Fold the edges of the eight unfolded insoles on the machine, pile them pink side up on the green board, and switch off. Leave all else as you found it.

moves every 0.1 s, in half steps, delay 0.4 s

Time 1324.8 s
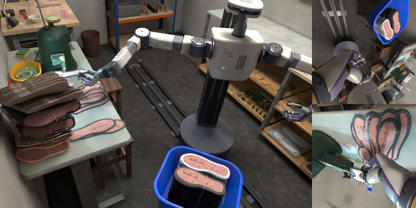C541 R407698537403488520488599500000t515537624i522550625m504552624r488547622l472549609e492664594 L685696481409496542510401512040t515480624i521426625m504426625r488425621l472423609e766675540

R498500512500498500500
R499502510
R499504508
R497506508e500506506
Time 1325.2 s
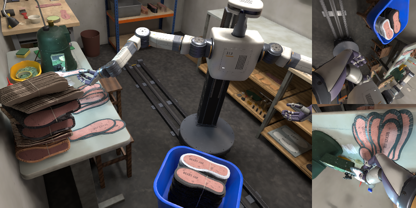C541 R407698539403488520488599499000t516536624i522551625m504552624r488547622l472549609e493663596 L686696481409496542510401512040t515480624i521426625m504426625r488425621l472423609e766675540

R498508506
R498506506
R499504508
R500502513
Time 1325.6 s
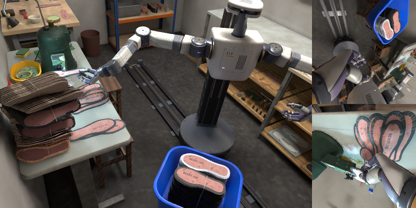C541 R407699541403488519488599499000t516536624i522551625m504552624r488547622l472549609e493664598 L686696481409496542510401512040t515480624i521426625m504426625r488425621l472423609e766675540

R497502514
R500500500
hold
hold
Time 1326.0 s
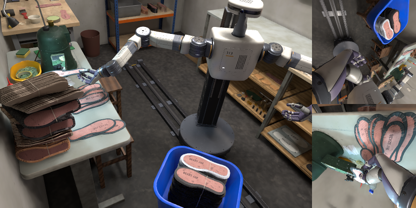C541 R406700543403488520488599499000t516536624i522551625m504552624r488547622l472549609e493664599 L686696481409496542510401511040t515480624i521426625m504426625r488425621l472423609e766675540

hold
hold
R498502499
hold
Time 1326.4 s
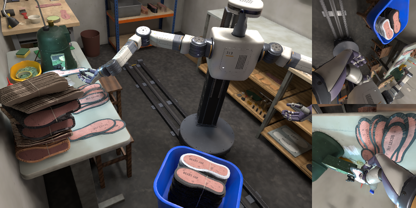C541 R406700543403488519488599499000t516536624i522550625m504552624r488547622l472549609e493664599 L686696481409496542510401512040t515480624i521426625m504426625r488425621l472423609e766675540

hold
hold
R500500500
hold
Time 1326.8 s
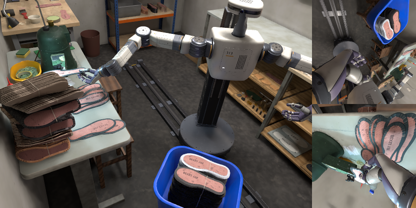C541 R406700543403488520488599499000t516536624i522550625m504551624r488547622l472549609e493664599 L686696481409496542510401512040t515480624i521426625m504426625r488425621l472423609e766675540

hold
hold
hold
L498500499
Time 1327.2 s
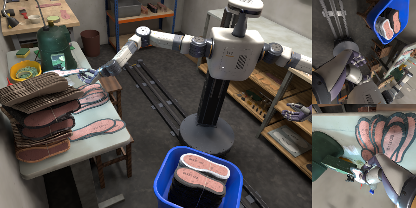C541 R406700543403488520488599499000t516536624i522550625m504551624r488547622l472549609e493664599 L686696481409496542510401512040t515480624i521426625m504426625r488425621l472423609e766675540

hold
R499502504
R498500512498498499500
R498500518496496499500 L500500500
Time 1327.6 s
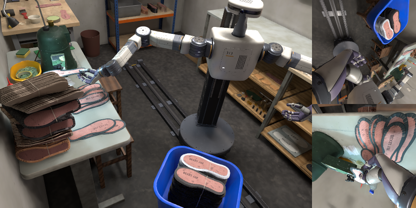C541 R406700543403488519488599499000t516536624i522550625m504551624r488547622l472549609e493664599 L686696481409496542510401512040t515480624i521426625m504426625r488425621l472423609e766675540

R499500521
R500502517
R509502512t501514495
R516500503
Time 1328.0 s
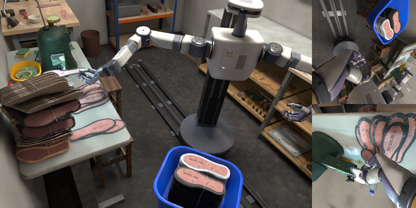C541 R406700543403488519488599499000t516536624i522550625m504551624r488547622l472549609e494664600 L685696480409496542510401511040t515480624i521426625m504426625r488425621l472423609e766675540

R520502498500504500500
R522500491500508500500
R522502484500514500500
R519500483500514500500
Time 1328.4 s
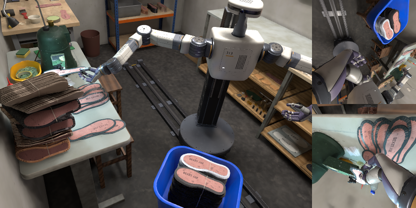C541 R407700547402489518488599498000t515536624i522550625m504551624r488547622l472549609e495663604 L685696480409496542510401512040t515480624i521426625m504426625r488425621l472423609e766675540

R518502485500514500500
R517500489500512500500
R517500489500512500500
R515500488500512500500
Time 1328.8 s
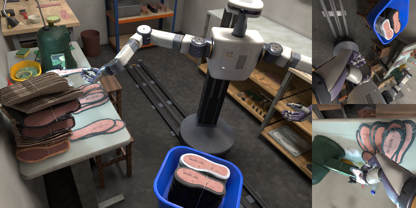C541 R410700546403489523488599498000t515536624i522551625m504552624r488547622l472549609e494663602 L685696481409496542510401512040t515480624i521426625m504426625r488425621l472423609e766675540

R517502489500512500500t503513496
R514500490500510500500
R515500493500508500500
R515500499
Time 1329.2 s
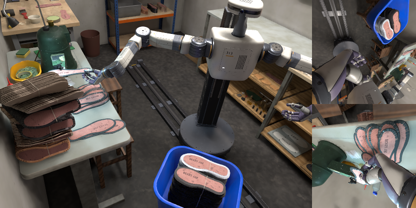C541 R414700544406489532488599499000t515537624i522551625m504552624r488547622l472549609e493664596 L685696480409496542510401512040t515480624i521426625m504426625r488425621l472423609e766675540

R518500504
R516500510
R516500508500498500500
R514500509
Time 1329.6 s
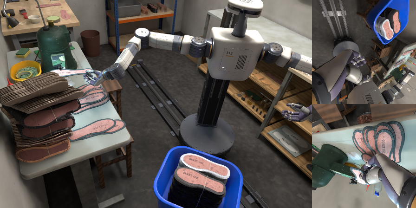C541 R417700542408489538488599500000t516537624i522551625m504552624r488547622l472549609e492664593 L685696480409496542509401512040t515480624i521426625m504426625r488425621l472423609e766675540

R516500510
R514500509
R514500507
R514500509500498500500
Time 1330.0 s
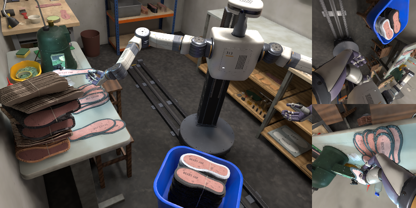C541 R420700544408489537489599500000t516537624i522551625m504552624r488547622l472549609e493664596 L685696480409496542509401512040t515480624i521426625m504426625r488425621l472423609e766675540

R515500512
R515500512500498500500
R512500508500498500500e504506518
R513502506
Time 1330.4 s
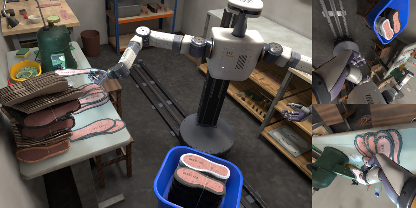C541 R422700545408489537489599500000t516537624i522551625m504552624r488547622l472549609e493663598 L685696480409496542509401512040t515480624i521426625m504426625r488425621l472423609e766675540

R511500504
R514500503
R514498503
R515500505500502500500
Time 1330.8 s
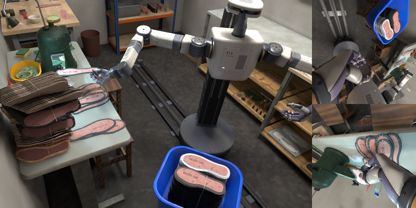C541 R425700547407489535489599500000t516537624i522551625m504552624r488547622l472549609e494664602 L685696480409496542510401512040t515480624i521426625m504426625r488425621l472423609e766675540

R513500505500504500500
R511500504500504500500
hold
R503500499
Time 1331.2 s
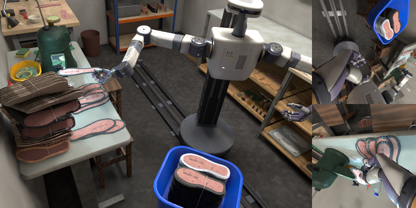C541 R427700548407489535489599500000t516537624i522551625m504552624r488547622l472549609e494664603 L685696480409496542509401512040t515480624i521426625m504426625r488425621l472423609e766675540

hold
hold
hold
R514500490
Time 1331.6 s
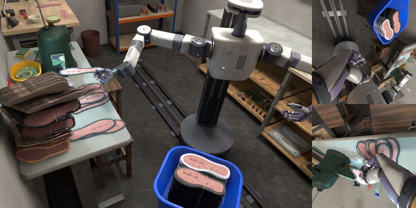C541 R429700549408489537489599500000t516537624i522551625m504552624r488547622l472549609e495663603 L685696480409496542509401511040t515480624i521426625m504426625r488425621l472423609e766675540

R531498483501500503500
R546494478
R552488480
R561484483
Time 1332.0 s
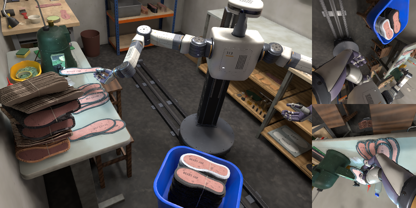C541 R429700548408489537489599500000t516537624i522551625m504552624r488547622l472549609e494663603 L685696480409496542510401512040t515480624i521426625m504426625r488425621l472423609e766675540

R564480486500498500500
R558482480501488498500
R544488471503478499500
R525496460503464497500e504504514
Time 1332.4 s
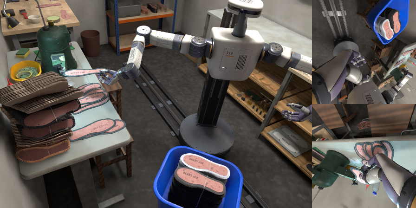C541 R437699545408488537488599500000t516537624i522551625m504552624r488547622l472549609e494663601 L685696480409496542509401511040t515480624i521426625m504426625r488425621l472423609e766675540

R513502450505452498500
R511504444506446496500
R517506445508444496500
R526506443507444498500
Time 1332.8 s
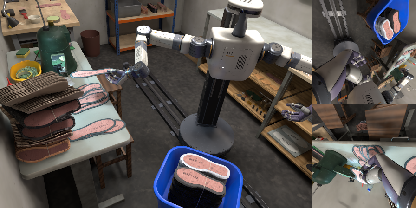C541 R448696540405489530489599500000t516537624i522551625m504552624r488547622l472549609e494663601 L685696480409496542510401512040t515480624i521426625m504426625r488425621l472423609e766675540

R532504444507444498500
R540504446507444498500
R546504448507444498500e512498532
R555506451506444500500
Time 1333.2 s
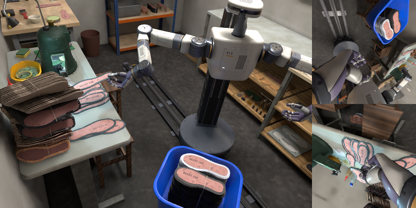C541 R452697527401491490491600501000t516537624i522551625m504552624r488547622l472549609e496662607 L685696480409496542510401512040t515480624i521426625m504426625r488425621l472423609e766675540

R561506453506444500500
R570506457506444500500
R575504462506444502500
R579504468506446502500
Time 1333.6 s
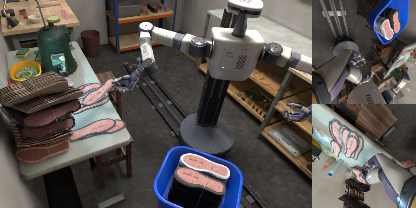C541 R461698514412494453492600502000t516537624i522551625m504552624r488547622l472549609e498661612 L685696480409496542510401512040t515480624i521426625m504426625r488425621l472423609e766675540

R582506471508444503500
R588504478507444505500
R584504483505448504500
R558504491503466503500
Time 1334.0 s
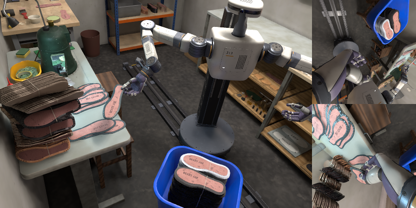C541 R476699505436495424490599503000t516537624i522551625m504552624r488547622l472549609e501658617 L685696480409496542510401511040t515480624i521426625m504426625r488425621l472423609e766675540

R523502495502484501500
R503500499500496500500
hold
hold
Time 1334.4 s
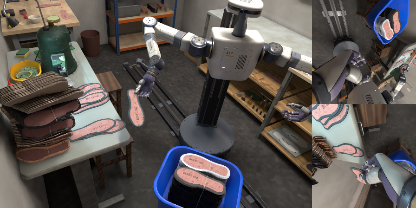C541 R492700500464498407486599503000t516537624i522551625m504552624r488547622l472549609e503655620 L685696480409496542510401511040t515480624i521426625m504426625r488425621l472423609e766675540

hold
hold
hold
hold
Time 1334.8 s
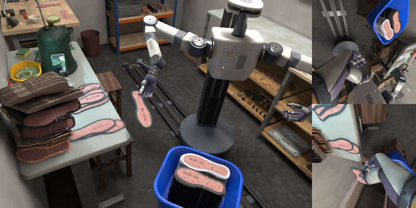C541 R495700500470498405486599502000t516537624i522551625m504552624r488547622l472549609e503654620 L685696480409496542510401512040t515480624i521426625m504426625r488425621l472423609e766675540

hold
hold
hold
hold
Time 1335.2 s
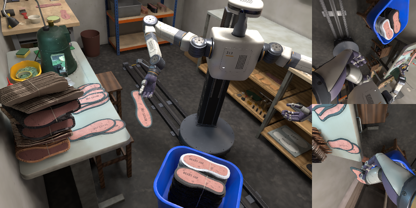C541 R495700500470498405486599502000t516537624i522551625m504552624r488547622l472549609e503654620 L685696480409496542510401512040t515480624i521426625m504426625r488425621l472423609e766675540

hold
hold
hold
hold
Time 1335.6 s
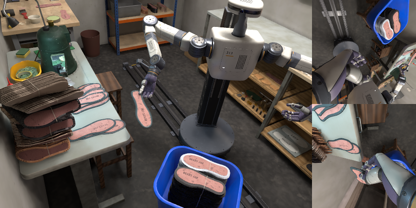C541 R495700500470498405486599502000t516537624i522551625m504552624r488547622l472549609e503654620 L685696480409496542510401512040t515480624i521426625m504426625r488425621l472423609e766675540

hold
hold
hold
hold
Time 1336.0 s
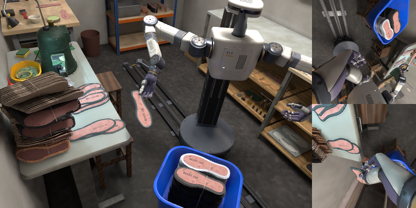C541 R495700500470498405486599502000t516537624i522551625m504552624r488547622l472549609e503654620 L685696480409496542510401512040t515480624i521426625m504426625r488425621l472423609e766675540

hold
hold
hold
hold
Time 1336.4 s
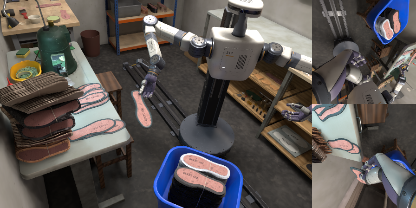C541 R495700500470498405486599502000t516537624i522551625m504552624r488547622l472549609e503654620 L685696480409496542510401512040t515480624i521426625m504426625r488425621l472423609e766675540

hold
Rt503514495i498492497m500497499
hold
R502500501 B499500499
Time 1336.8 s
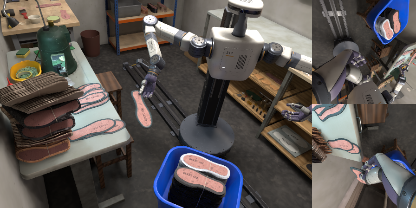C541 R495700500470498405486599502000t516537624i522551625m504552624r488547622l472549609e503654620 L685696480409496542510401512040t515480624i521426625m504426625r488425621l472423609e766675540

B495498496
B489494490
B482489483
B474484476
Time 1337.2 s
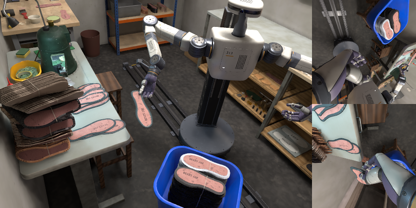C541 R495700500470498405486599502000t516537624i520551626m504552624r488547622l472549609e503654620 L685696480409496542510401512040t515480624i521426625m504426625r488425621l472423609e766675540

B468480470
B463476464
B458471459
B453466455
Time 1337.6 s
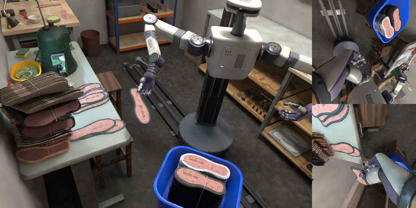C541 R491700507467498405486599503000t516537624i520551626m504552624r488547622l472549609e502654628 L681696483410496544510401511040t515480624i521426625m504426625r488425621l472423609e762675541

L499498504 B451462452
B449458448
B448453445
B450450445
